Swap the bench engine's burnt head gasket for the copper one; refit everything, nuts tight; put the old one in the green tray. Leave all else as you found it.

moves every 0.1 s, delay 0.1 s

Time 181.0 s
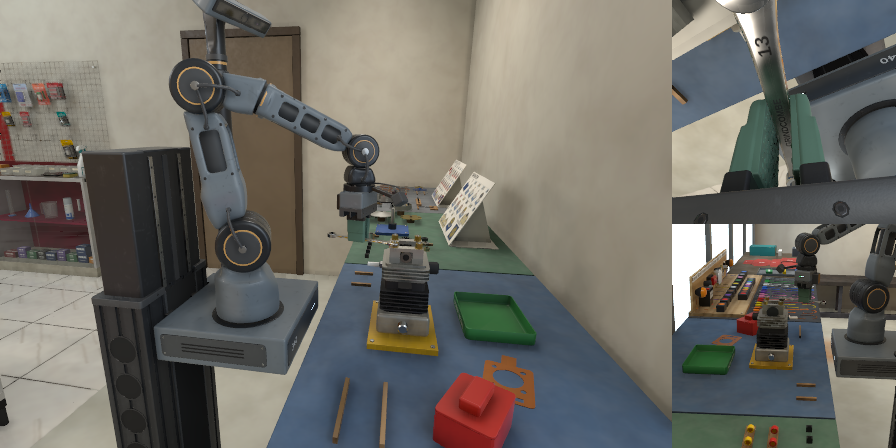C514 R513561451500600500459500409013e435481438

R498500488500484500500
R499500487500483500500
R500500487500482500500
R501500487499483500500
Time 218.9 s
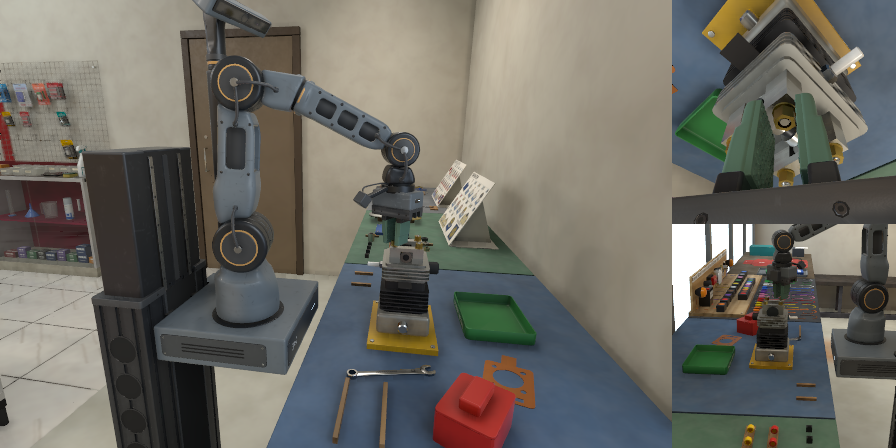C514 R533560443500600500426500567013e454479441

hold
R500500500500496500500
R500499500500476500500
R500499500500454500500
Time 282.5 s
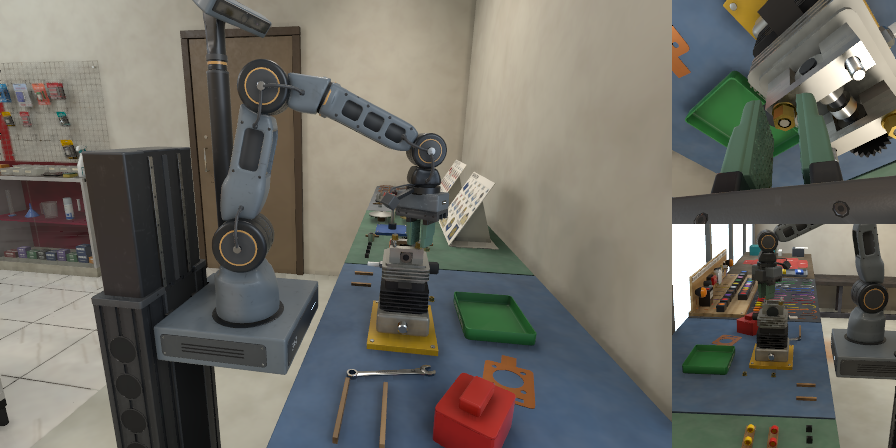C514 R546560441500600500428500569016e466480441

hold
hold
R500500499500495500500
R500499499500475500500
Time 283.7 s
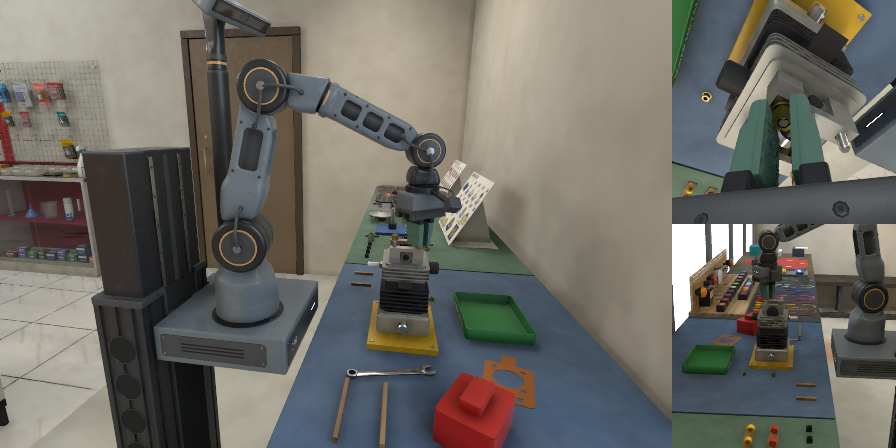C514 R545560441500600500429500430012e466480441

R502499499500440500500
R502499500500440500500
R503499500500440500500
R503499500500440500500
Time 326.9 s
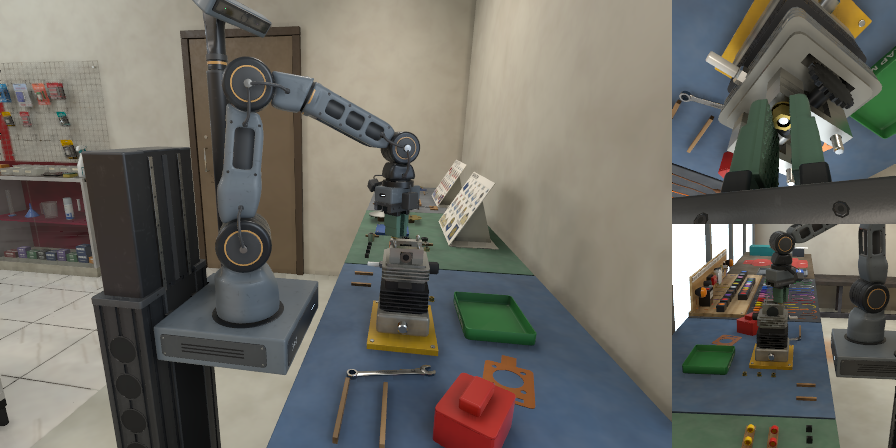C514 R535560457500600499555501583012e457479442

R500500501501444501500
R499500501501464501500
R499500501500486500500
hold
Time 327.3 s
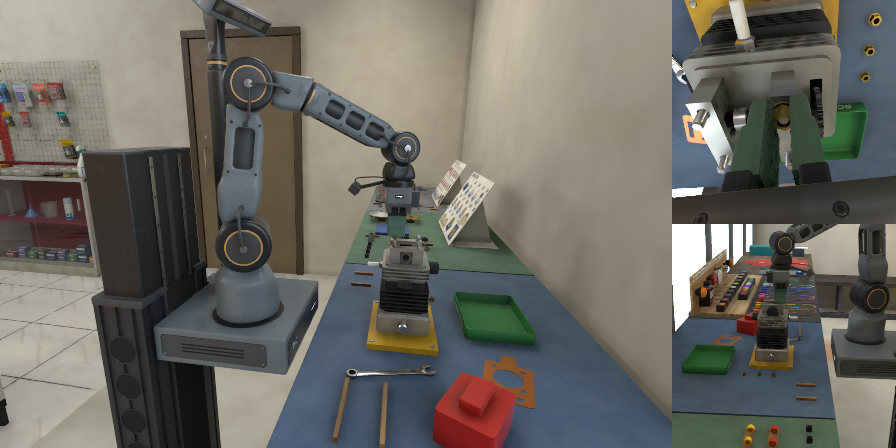C514 R535560457500600500505500600012e457479442

hold
R499500501500500500510
R499500501500500500508
hold
hold
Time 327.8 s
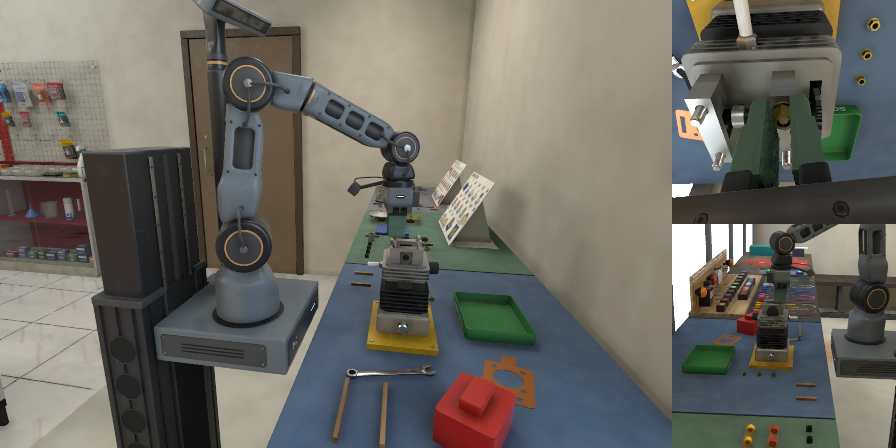C514 R535560457500600500504500600016e457479442

hold
hold
R500500500500513500500
R500500500500535500500
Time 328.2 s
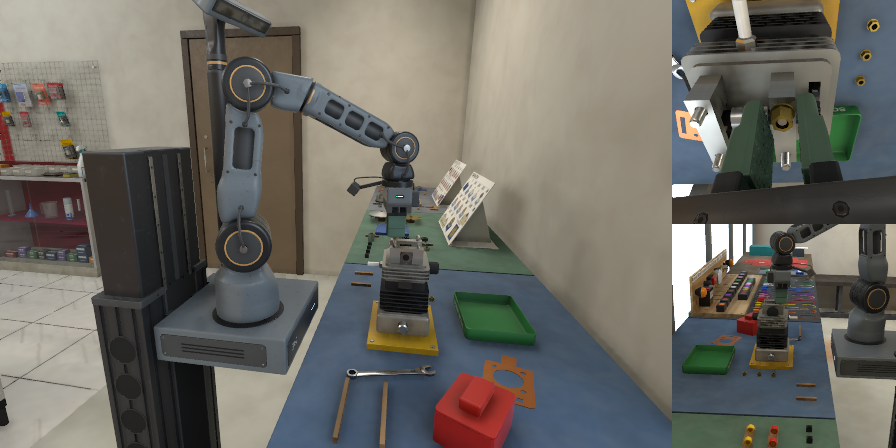C514 R535560457500600500518500598020e457479442

R500500500500551500500
R500500500500556499500
R500500500500557499500
R500500500500557499500
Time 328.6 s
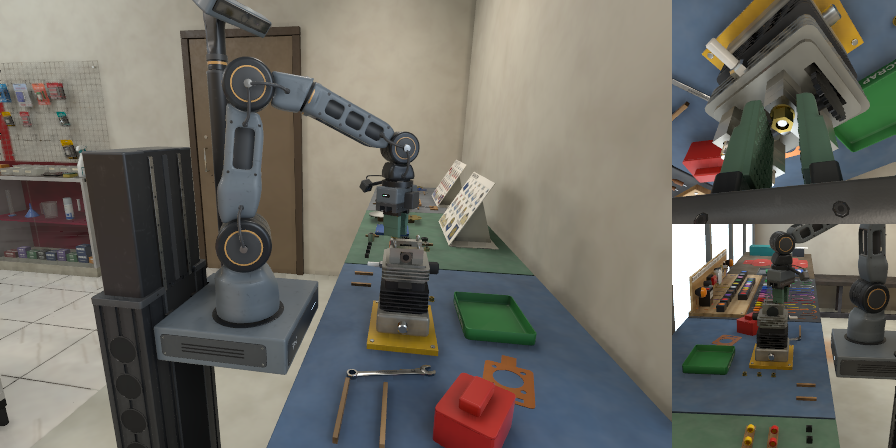C514 R535560457500600500578500563020e457479442

R501500499500557500500
R500500500500557500500
R500500500500557499500
R500499500500557499500
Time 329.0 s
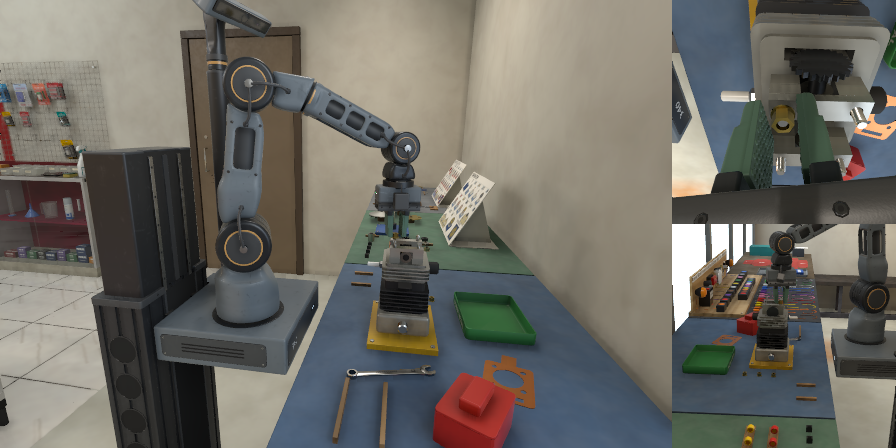C514 R535560457500600500596500474020e457479442

R500499500500557499500
R500500500500557499500
R500500500500557499500
R500500500500557499500
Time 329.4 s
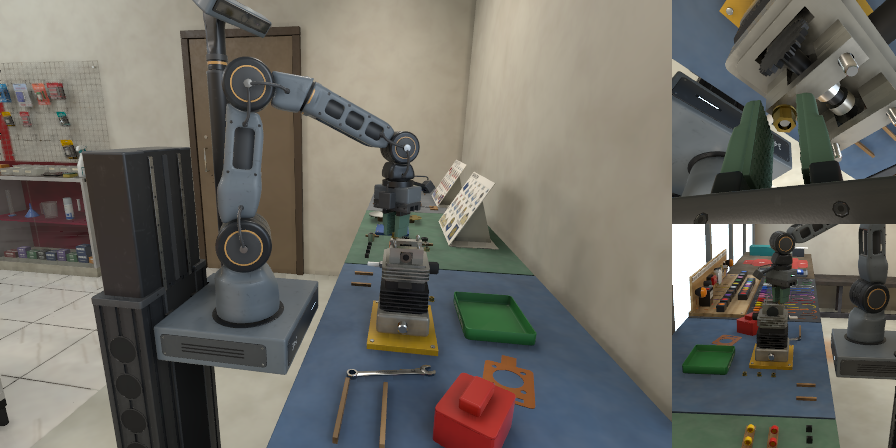C514 R535559457500600499545499411020e457479442

R500500500501557500500
R500500500501557500500
R500500499500557499500
R500500500500556499500
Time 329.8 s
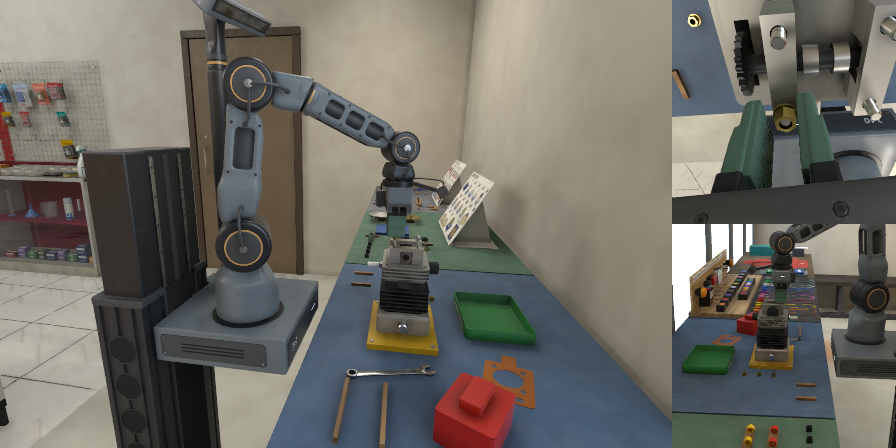C514 R535560457500600500463500407020e457479442

R500500500500556499500
R500500500500557500500
R500500500500545500480
R500500500500522500500
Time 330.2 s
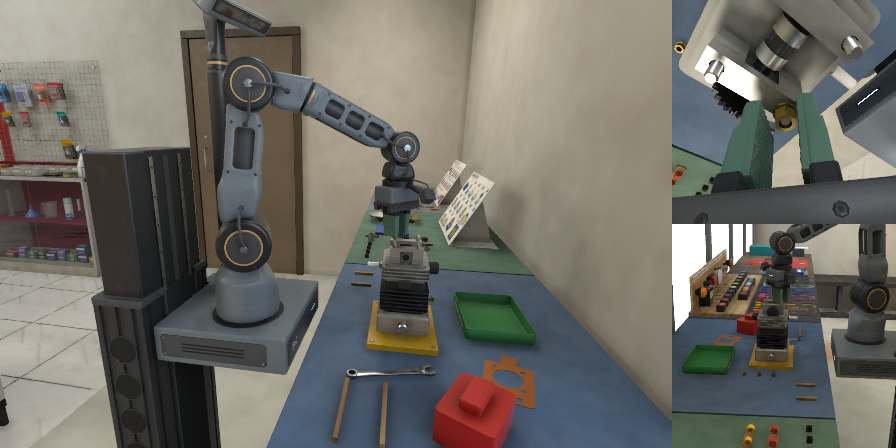C514 R535560457500600500412500453020e457479442

hold
hold
R500500500500500500500
hold
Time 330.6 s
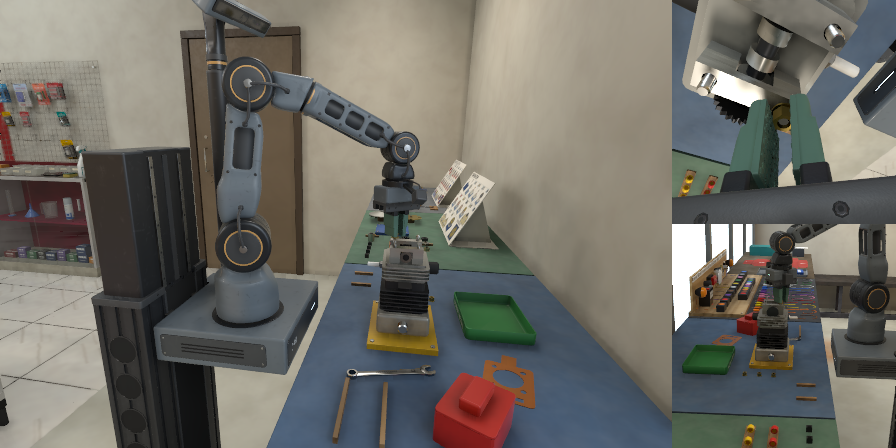C514 R535560457500600500411499454012e457479442

R501500500500488500500
R501500500500465500500
R501500500500449500500
R501500500500443500500
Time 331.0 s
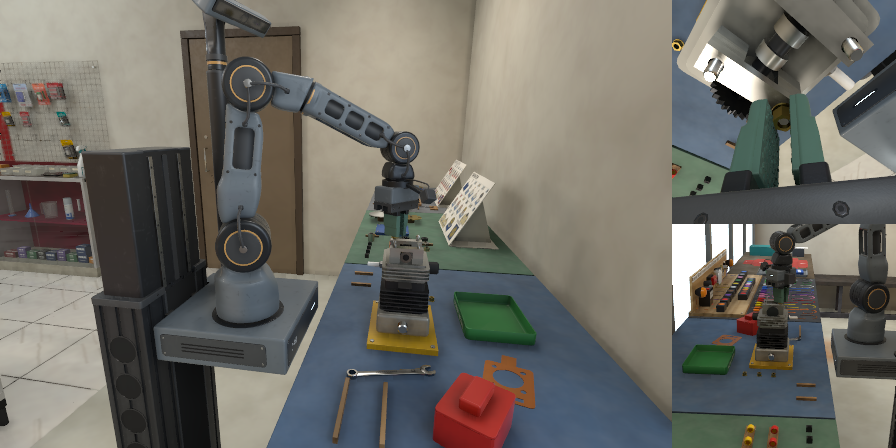C514 R535560457500600500438500421012e457479442

R501500500500442501500
R501500500500442501500
R501499501500443501500
R501499501500443500500
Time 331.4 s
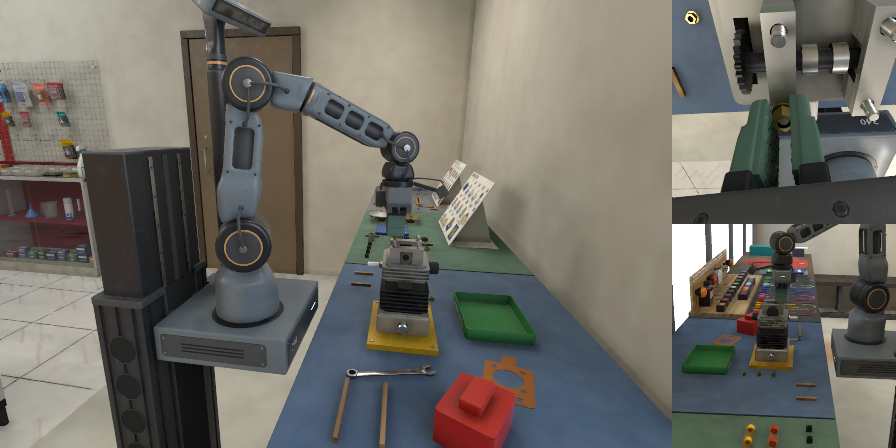C514 R535560457500600500517500401012e457479442

R501499501500442500500
R501499501500442501500
R501499501500442501500
R501499501500442501500
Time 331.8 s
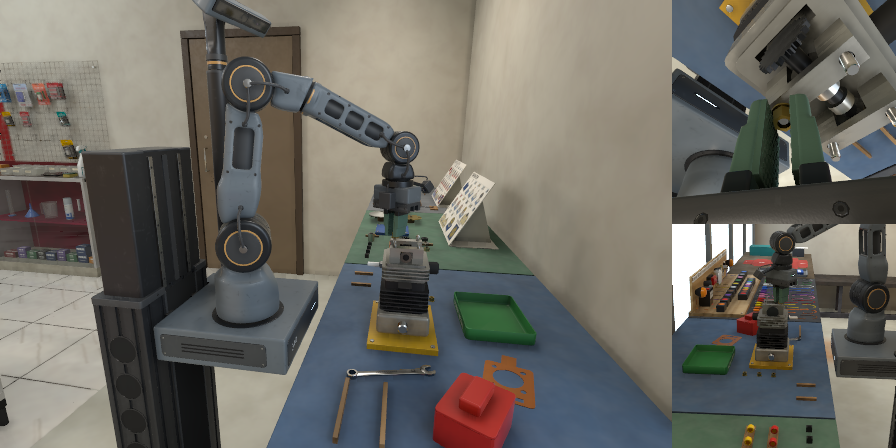C514 R535559457500600499590500456012e457479442

R501499501500442500500
R501499501501442500500
R501499501501443501500
R501499501500443501500
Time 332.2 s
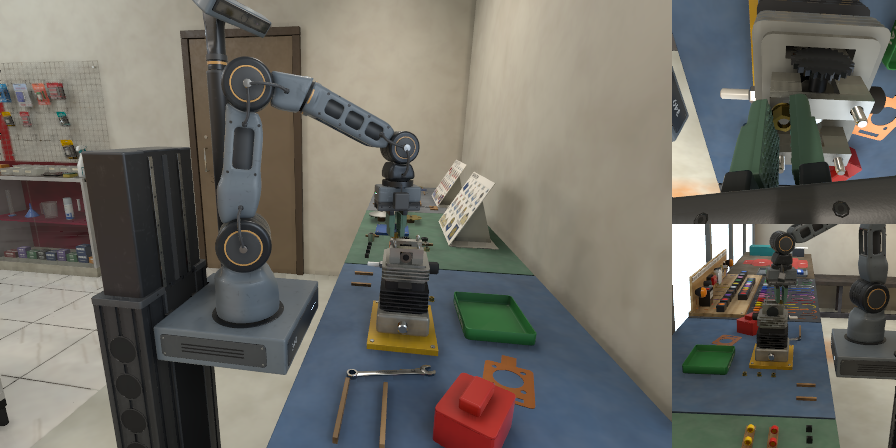C514 R535559457500600500593500537012e457479442

R501499501500442500500
R500499501500442500500
R500499501500443500500
R500500501500443501500
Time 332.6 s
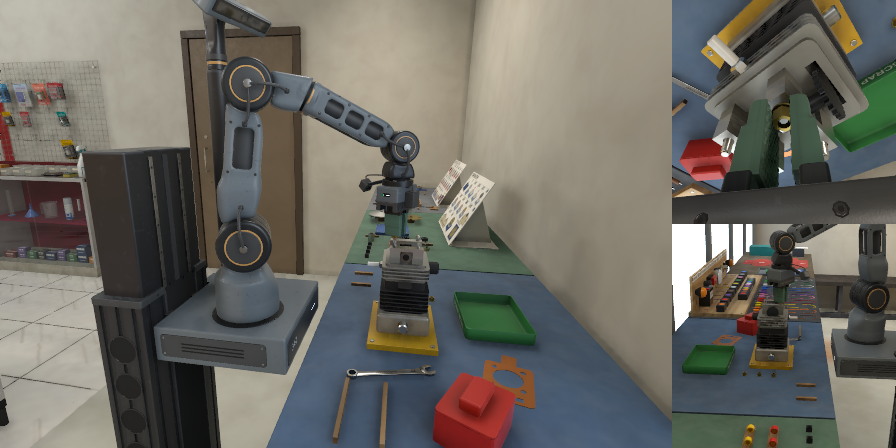C514 R535559457500600500534500594012e457479442

R500500500500455501500
R500500500500478500500
R500500500500494500500
hold
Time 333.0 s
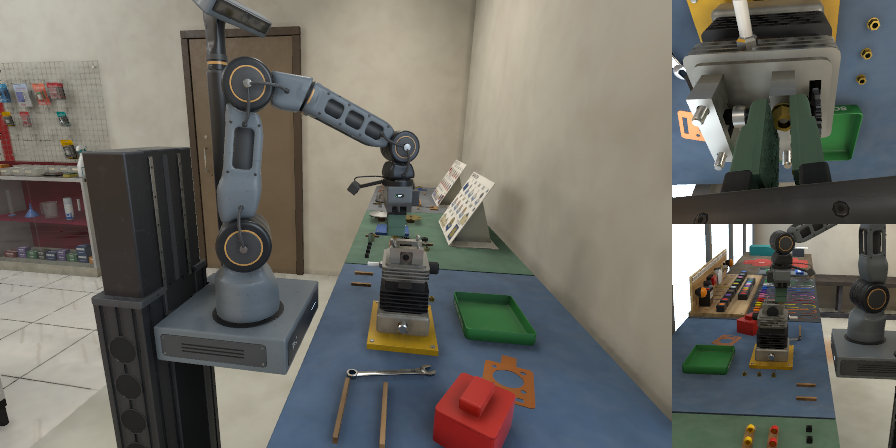C514 R535559457500600500504500600012e457479442

hold
R500497500
R500495500
R500496500
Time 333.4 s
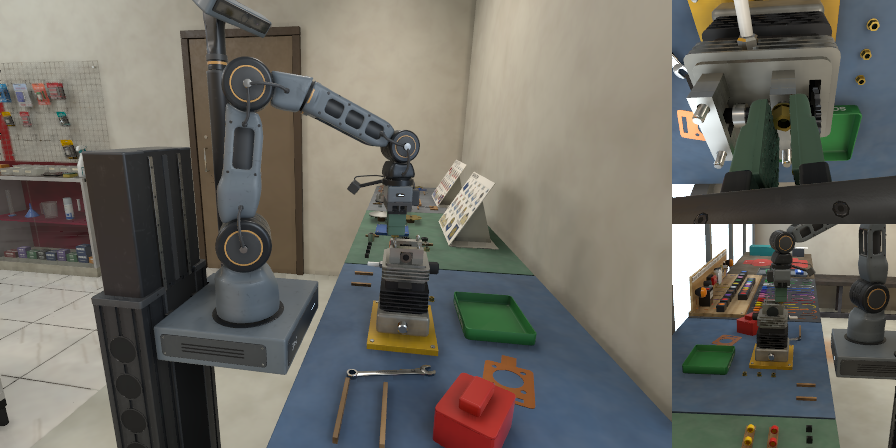C514 R535558457500600500504500600012e457479442

hold
hold
R500492500
R500487503500503500500
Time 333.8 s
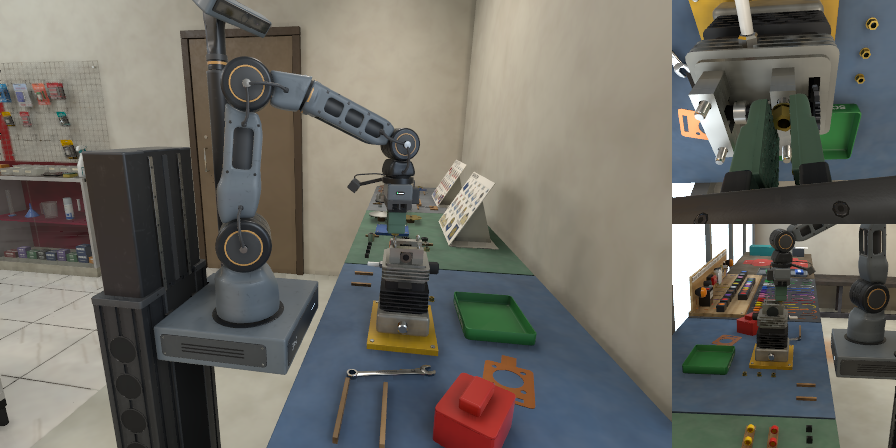C514 R535557457500600500504500600012e456479442

R498490515500517500500
R497499528500533500500
R496511539500545499500
R495520544501550499500
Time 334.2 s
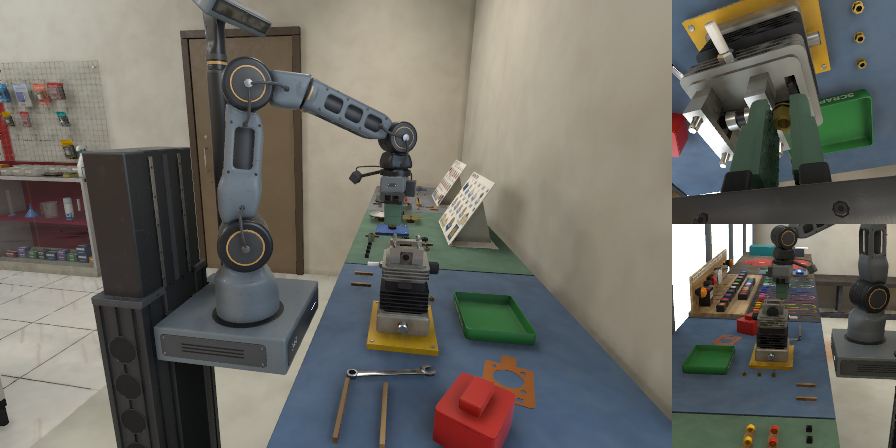C514 R534557470500600499553501585012e457479443

R495526543501552499500
R496530540501553499500
R496534534501554499500
R497538527501554500500
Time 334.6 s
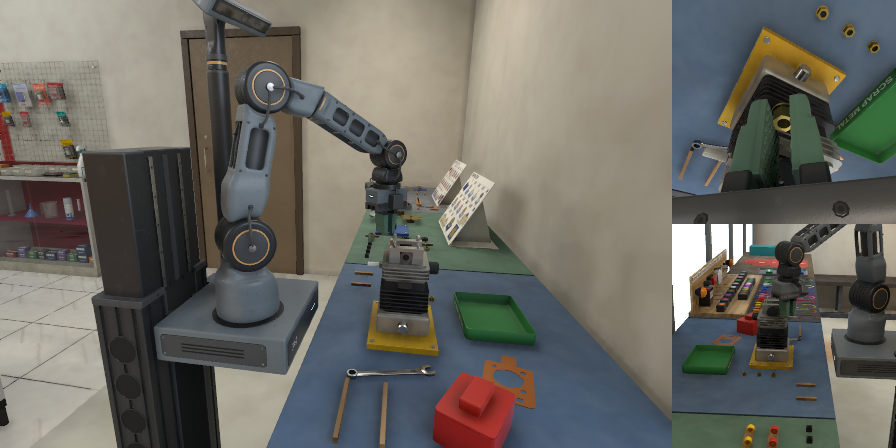C514 R532570486500600499597500523012e465481448

R498543519501553500500
R499548513501553499500
R499551507501554499500
R500553502500554500500
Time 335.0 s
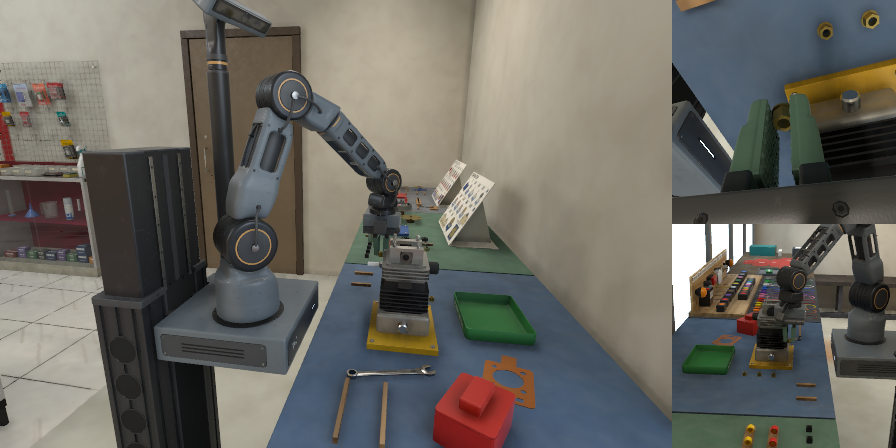C514 R531591491500600500585500447012e475484456

R501554500500553500500
R500552500500550499500
R499541500501536499500
R500528500501520499513
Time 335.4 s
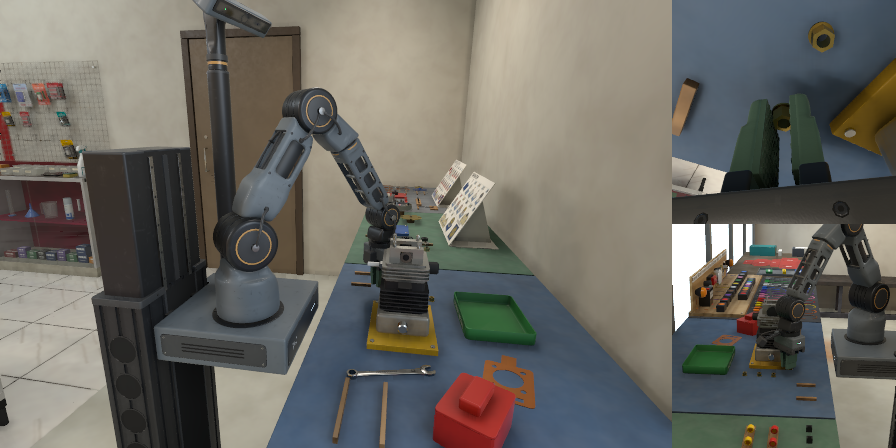C514 R531609491500600500542500409012e487492463

R500514499
R500504499500502500500
R500500500
hold
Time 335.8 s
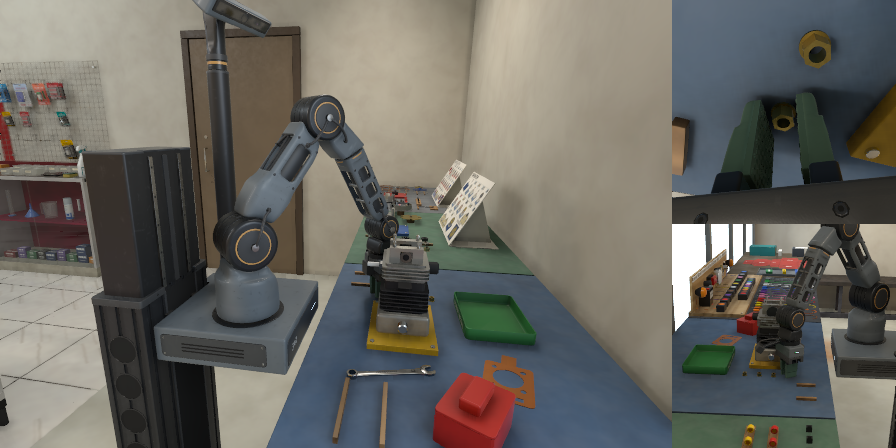C514 R531613490500600500535500406025e490493465

hold
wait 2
R500484500500499500500
R500467500500498500506
R499454499500496500500
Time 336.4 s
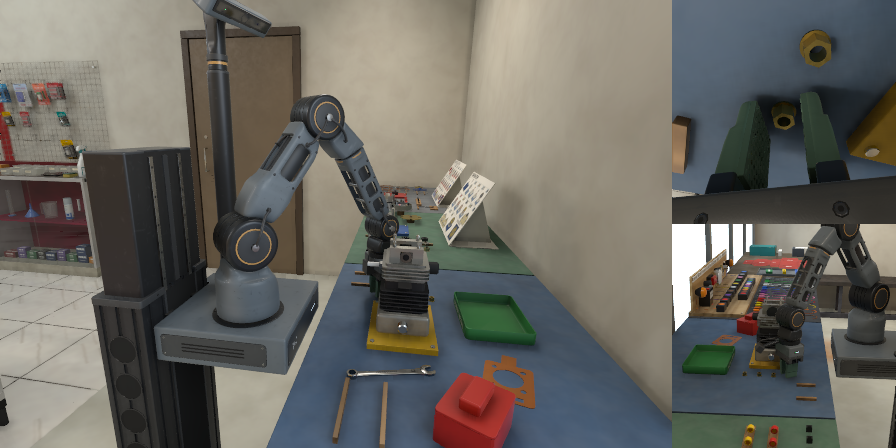C514 R531606491500600500536500407025e486490462

R500449499500494500511
R500446499500494500500
R500446499499494500511
R500447499499494501500
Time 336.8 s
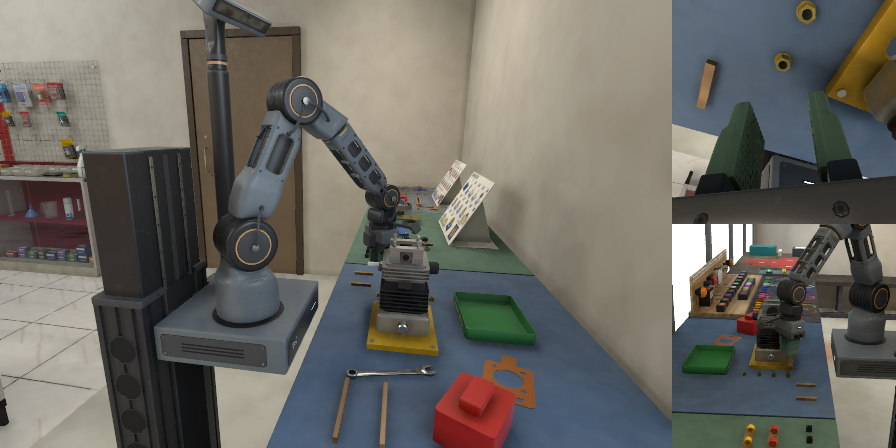C514 R531587490501600500543500410040e473483454

R500448498500493501507
R501452494500491500500
R502458488500488500509
R504465482499485500500
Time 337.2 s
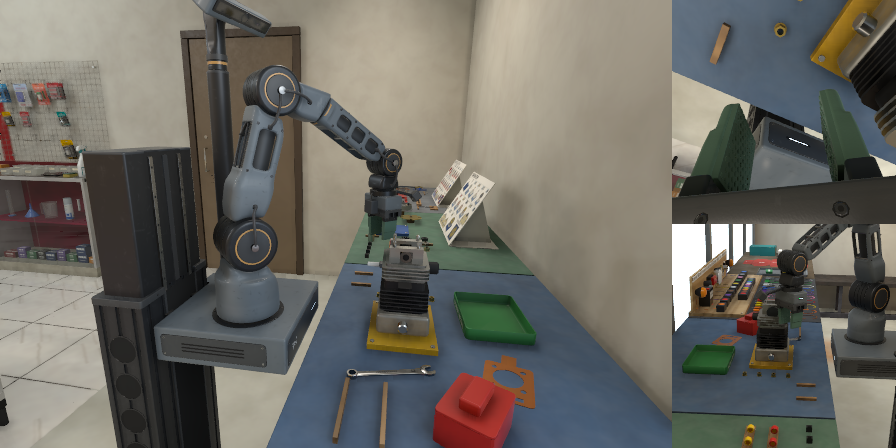C514 R531565489501600500554500416052e464480448

R506472476499482501512
R508479469500479501500
R510485462500476500516
R511492456499473500500
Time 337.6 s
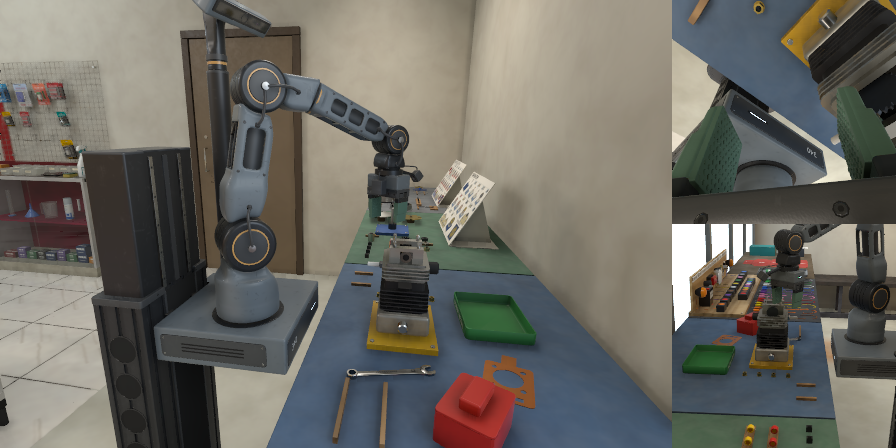C514 R534554477500600500575500434072e459480444

R512497451499470501517
R513501448500469501500
R512501451500471500500
R507501469499481500500
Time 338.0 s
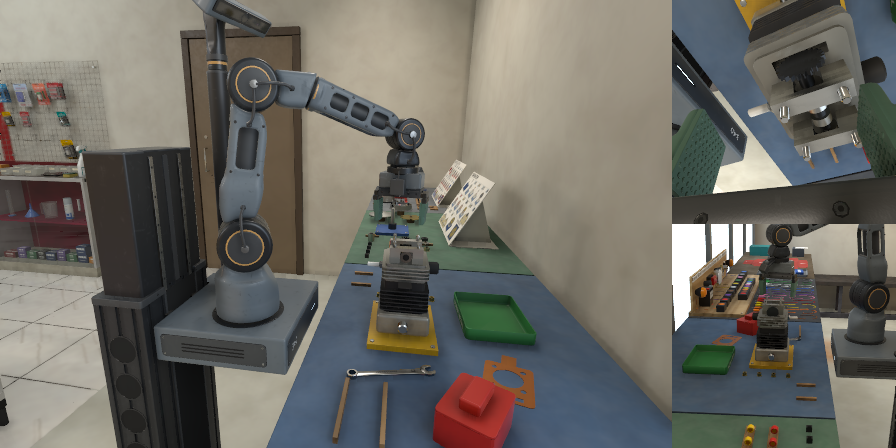C514 R540553454500600501597500477094e459479442

R503501489
hold
hold
R500512500
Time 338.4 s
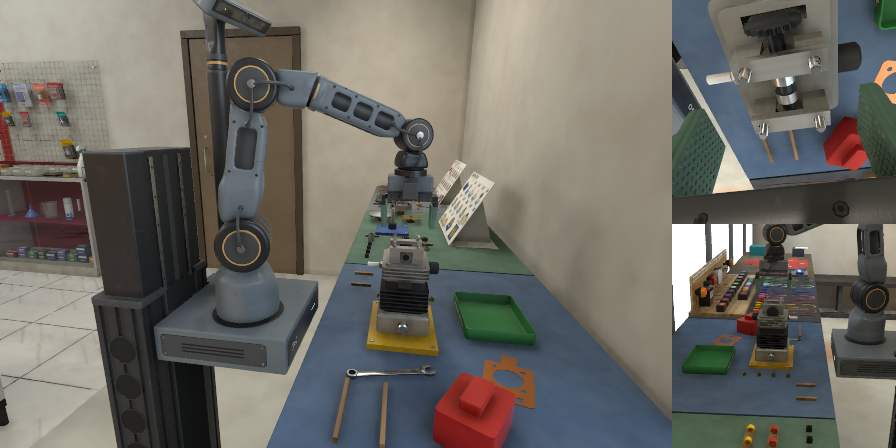C514 R541553451500600500599500483094e460480442

R500524500
R500530500
R500531499
R500527499
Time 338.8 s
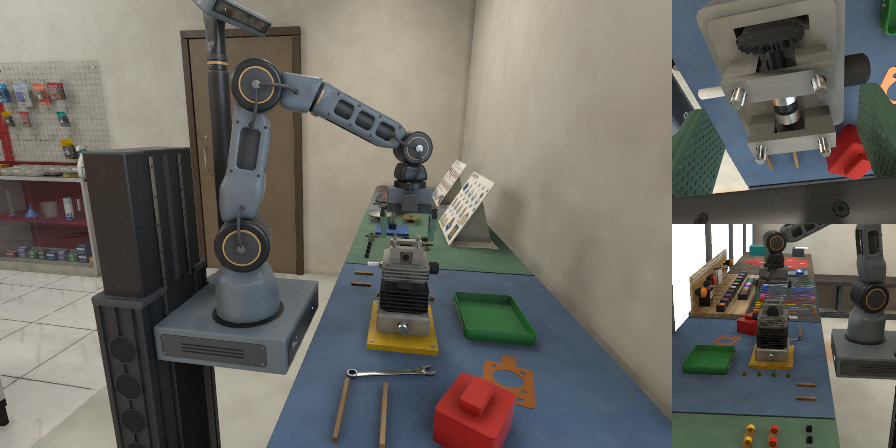C514 R541563451500600500599500483094e464480442

R501522500
R500515500
R500510500
R500505500
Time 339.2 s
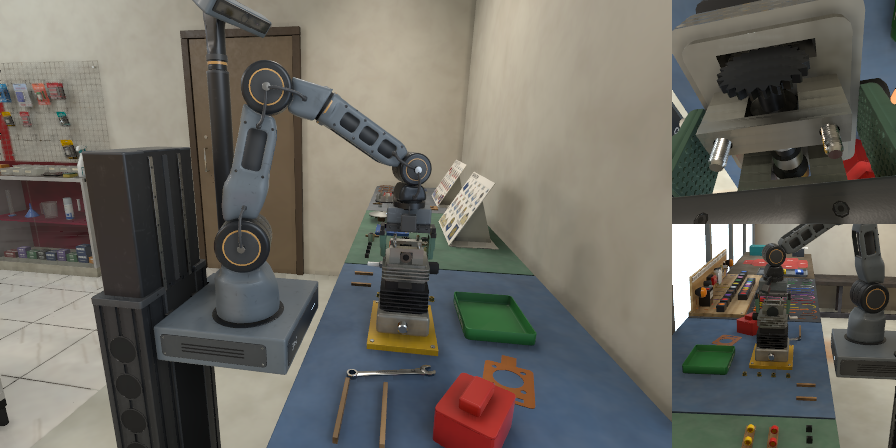C514 R541571451500600500599500483094e467481443

R500502500
R500500500500500500460
R500500500500500500460
R500500500500500500460
hold
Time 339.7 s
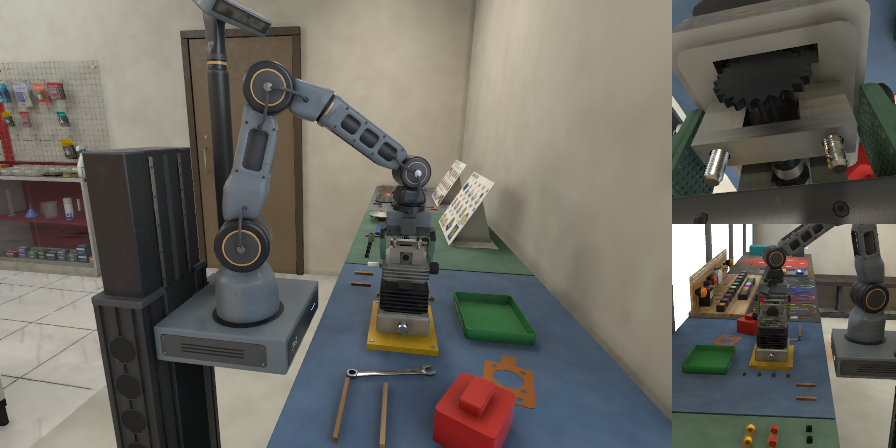C514 R541572451500600500599500483092e467481443

R500500500500500500460
R501500500500500500490
R501500500500500500490
R501500500500500500490
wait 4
R501494500
R501487500
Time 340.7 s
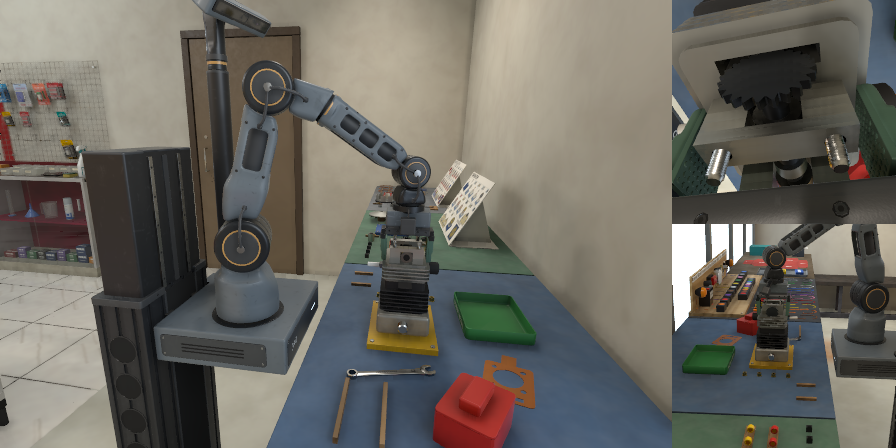C514 R541572451500600500599500483088e467481443

R500475500
R500467500
R500461500
R500463500
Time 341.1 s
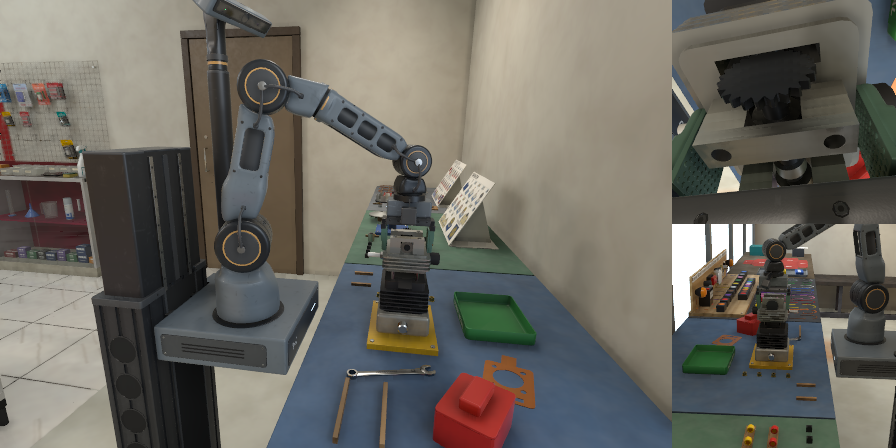C514 R541563451499600500599500483088e462480442

R499466500
R499470500
R500473500
R499477498
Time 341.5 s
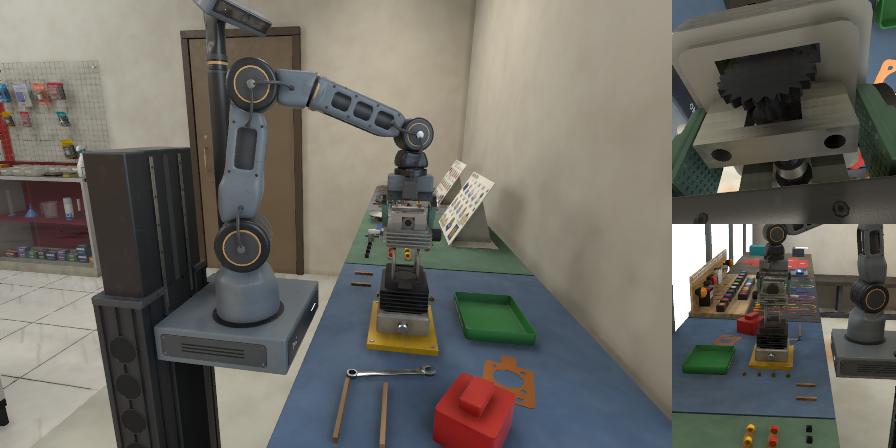C514 R541550451500600500599500483088e459479442

R497478492
R494478485
R490485477
R487495470
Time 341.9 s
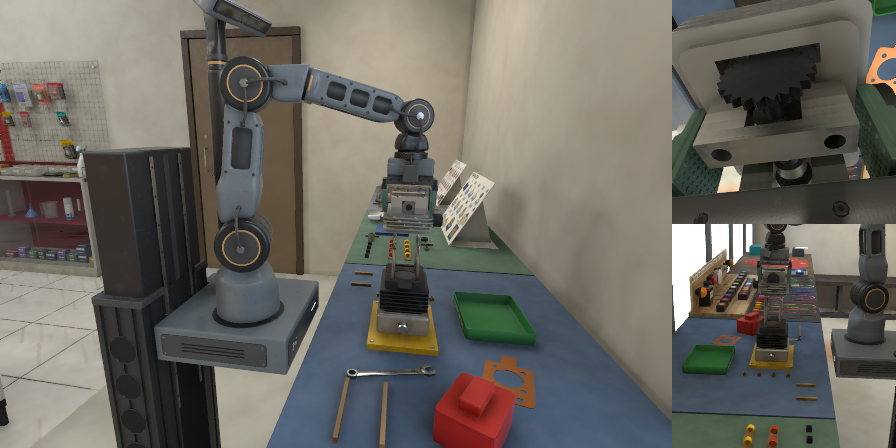C514 R539542447500600500599500483088e455479441

R485502465
R484506463
R484509461
R484510460
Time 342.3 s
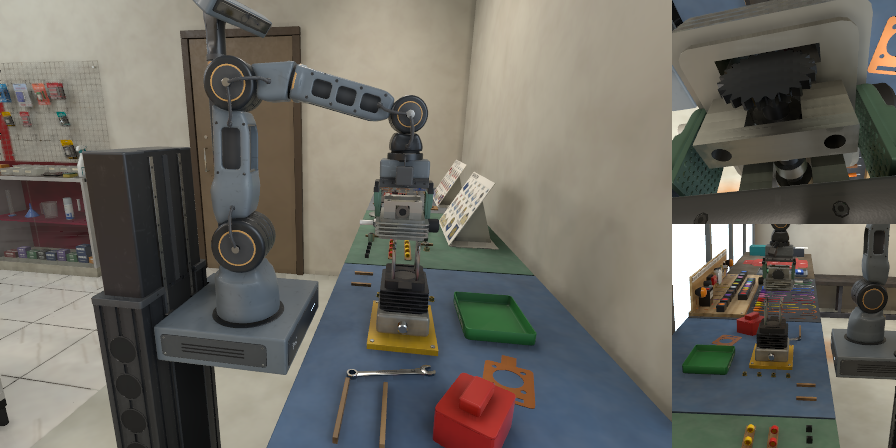C514 R532545430500600500599500483088e449479441

R483510459
R483511460
R483512460
R484513460
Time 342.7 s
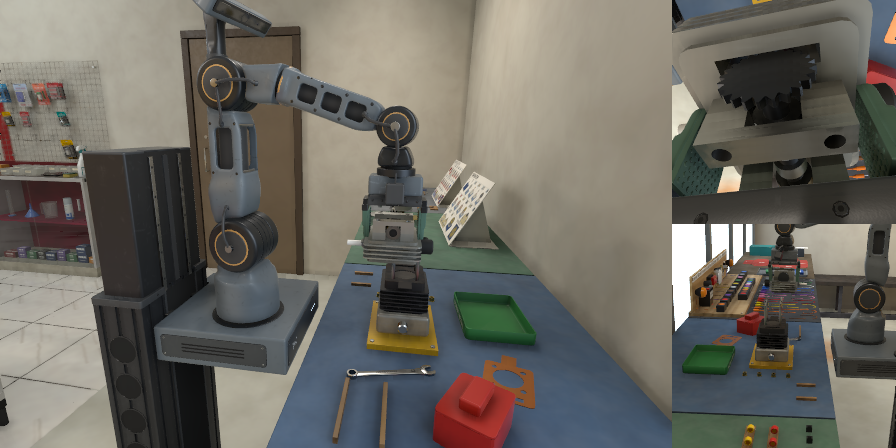C514 R526551415500600500599500483088e448479442

R485514461
R485516463
R486519464
R487522465500500500500
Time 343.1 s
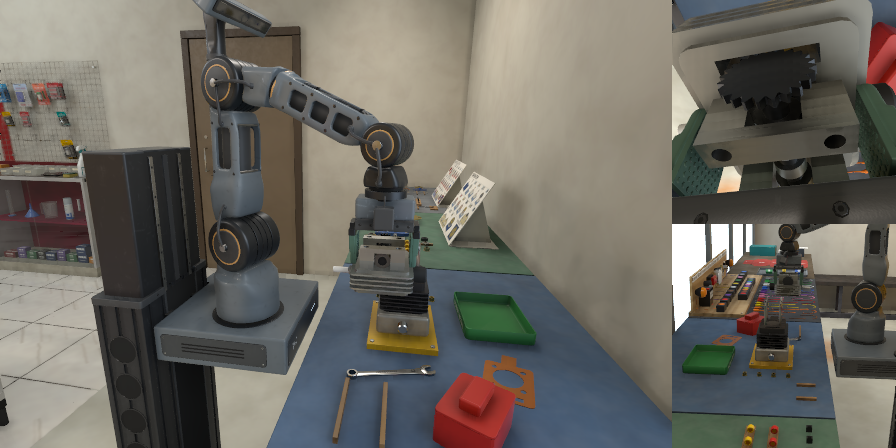C514 R519560396501600500599499483088e452479440

R488526468
R489529472
R492533478
R494536484
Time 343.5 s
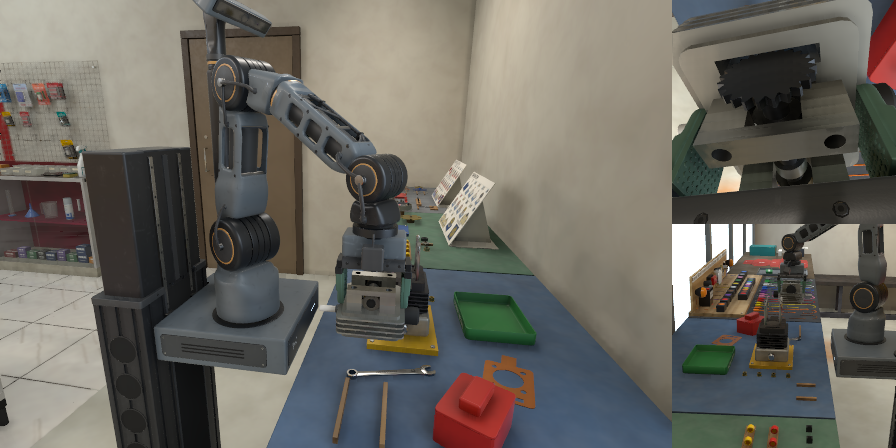C514 R514571385501600500599499483088e460480433

R496538489
R497539492500499500500
R499541496
R500540498
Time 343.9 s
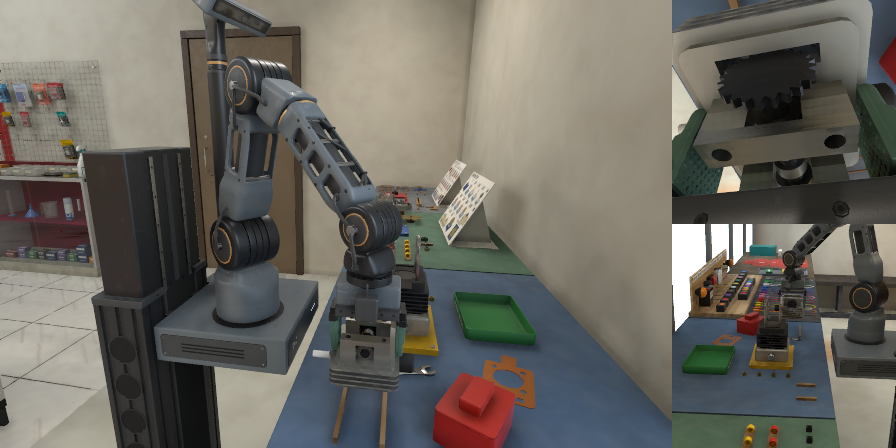C514 R513591380500600500599500484088e469483424

R500529500
R500516501
R500508501
R500510501500500500510
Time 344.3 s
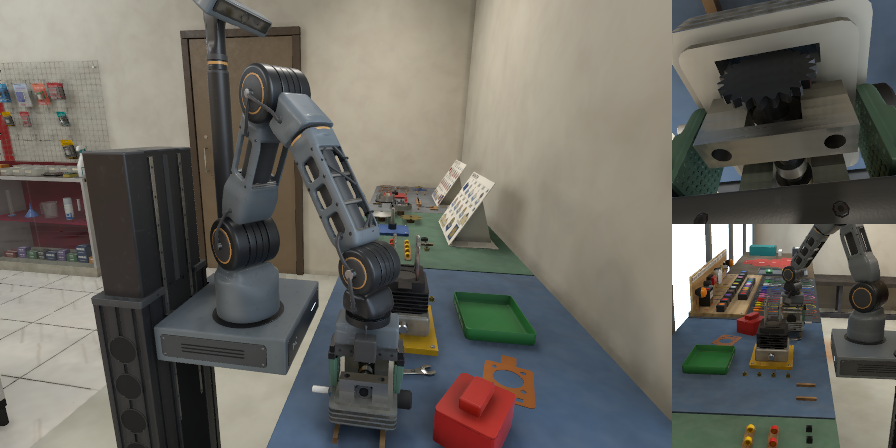C514 R513601380500600500599500484088e474486418

R500507501
hold
hold
hold
